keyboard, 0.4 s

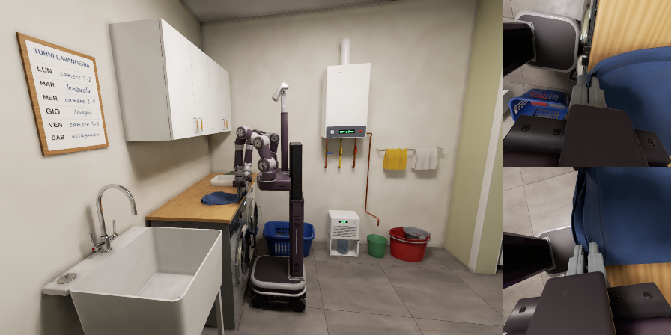R -70 549 1811, -9 85 -52, -98 1 19, 9. L -111 554 1673, 0 100 -7, -98 2 19, 6. Base. Camera 1484, -1 19 98, 100 3 0

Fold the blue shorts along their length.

R> a24 r56 w4 i1 j5 x3 L> a24 r57 w4 i1 j5
